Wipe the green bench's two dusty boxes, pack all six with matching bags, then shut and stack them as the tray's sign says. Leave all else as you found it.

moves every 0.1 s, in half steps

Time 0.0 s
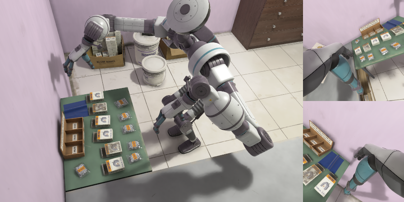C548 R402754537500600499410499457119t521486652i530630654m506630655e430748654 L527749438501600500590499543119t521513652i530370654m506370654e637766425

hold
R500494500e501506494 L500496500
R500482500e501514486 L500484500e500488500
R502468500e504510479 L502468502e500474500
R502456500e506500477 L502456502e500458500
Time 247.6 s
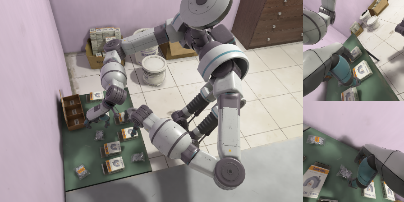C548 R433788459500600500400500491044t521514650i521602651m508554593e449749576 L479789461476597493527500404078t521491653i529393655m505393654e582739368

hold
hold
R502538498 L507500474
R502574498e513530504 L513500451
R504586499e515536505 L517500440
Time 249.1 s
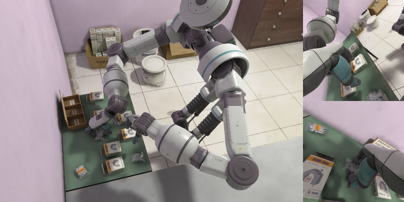C548 R434806459500600500400500491030t523523637i524593638m508554593e453757578 L482789449476597493528500404078t521491653i529393655m505393654e592732365

R500512500t501501497i501498498m500500501
R500512500t500500499i500501500m500500501
R500512500t500500499i500500499m500500501
R500508500t500505499i500496498m500499496
R500508500t501507498i501494498
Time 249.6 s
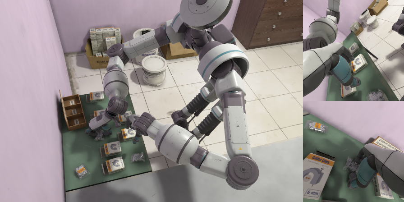C548 R434808459500600500400500491024t524527635i525589635m509554590e453758578 L482789449476597493528500404078t521491653i529393655m505393654e592732365

Rt501507497i501493497m500500496
Rt501507497i501493498m500500496
Rt501506497i501494498m500500496
Rt500504499m500500496
Rt500501500i500498500m500500496
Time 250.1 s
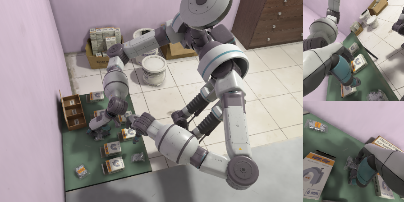C548 R434809459500600500400500491012t525535632i526581633m509554584e454758578 L482789449476597493528500404078t521491653i529393655m505393654e592732365

R500494500i500500501m500500496
R500464500m500501497
R498432502502498502500t500500501i500500501m500501499e483464497
R497408507507492503500m500501502e475446499
R496406513511484506500m500500504e472436505
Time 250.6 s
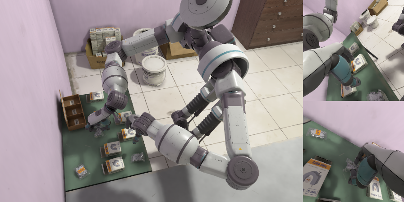C548 R433795460498600502401499487013t525535633i526582635m509555582e451752578 L482789449476597493528500404078t521491653i529393655m505393654e592732365

R493424520516474507500m500500505
R492448524520470510500m500499505
R491464528520468510500
R495466527520468510500m500500503
R493466528521468512500
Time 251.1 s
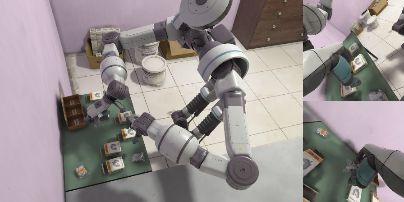C548 R431783467486598517408494461013t525534633i526582635m509554589e446740583 L482789449476597493528500404078t521491653i529393655m505393654e592732365

R495466527519468513500m500500502
R495468527519468513500e488450533
R493466530519468513500m500500501
R493466530517468515500m500500501
R493468530517468515500
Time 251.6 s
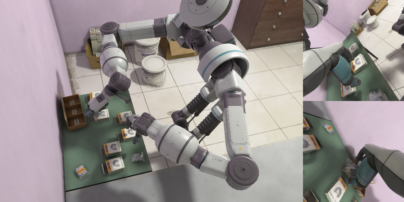C548 R429774475467591526424491435013t525534633i526582635m508554590e443728591 L482789449476597493528500404078t521491653i529393655m505393654e592732365

R495468529515468515500
R496466531515468517500
R496468531515468517500e499456549
R494466532515468517500e501454551
R494466532514468518500e506458552
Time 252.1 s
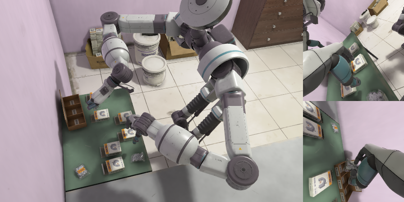C548 R427765482446580525447491415013t525534633i526582635m508554591e443718602 L482789449476597493528500404078t521491653i529393655m505393654e592732365

R494468532514468518500
R494470534512468518500
R494468534512468520500
R494468534510468521500
R494468534510468521500e521470569
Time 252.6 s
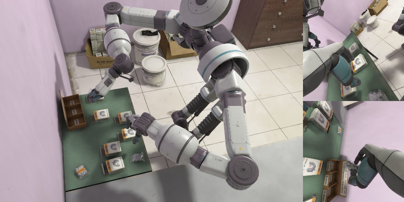C548 R424756490427566515475493403013t525535633i526582635m508554591e446710618 L482789449476597493528500404078t521491653i529393655m505393654e592732365

R492470534510468521500e524470575
R492468534510468521500e528474574
R493470536508468521500e533480579
R493468536506468521500e538480580
R493472536506468521500e541482580
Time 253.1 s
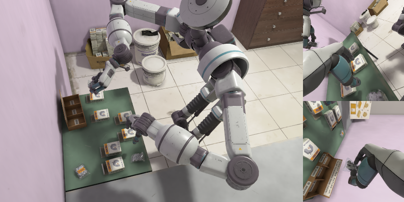C548 R422748498413550496504499400013t525535633i526582635m508554591e454704637 L482789449476597493528500404078t521491653i529393655m505393654e592733365

R490468534506466521500e546480581
R490472534506466521500e549486576
R490472534504468522500e550490572
R492472532502472520500e546488563
R493482526503476516500
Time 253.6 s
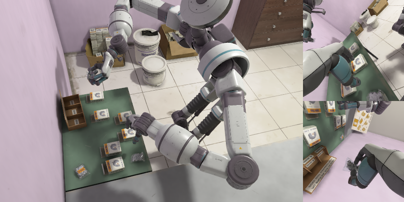C548 R420740506409534474530506405013t525535633i526582635m508554591e465700655 L482789449476597493528500404078t521491653i529393655m505393654e592732366

R495488515502486510500
hold
hold
R500500498500500500500
hold
